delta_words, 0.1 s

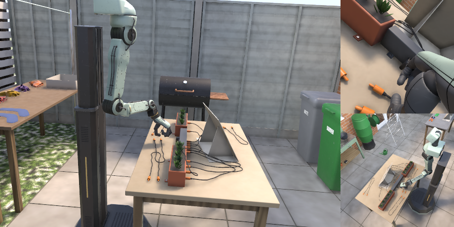R -20 759 1877, -8 100 1, 99 8 7, 11, tips 22 35 129, 23 78 130, 8 52 90, -13 49 79. Base. Camera 803, 1 30 96, 100 -5 0

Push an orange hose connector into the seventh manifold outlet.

R left 2 down 3 near 1 cw 1 close 1t500500500i499500500m500501500r500500500 B500500500
